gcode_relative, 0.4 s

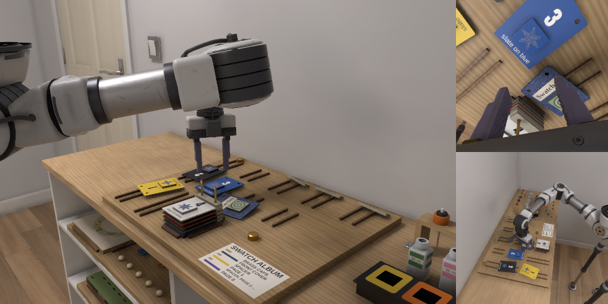R 686 69 101, -7 -11 -99, 89 -46 -1, 53. Base. Camera 127 -674 448, 60 73 -32, 77 -64 -2

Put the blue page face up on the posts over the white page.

G91 G1 X21.2 Y29.5 Z-22.3 A5.2 B-2.5 C22.1 S49.7
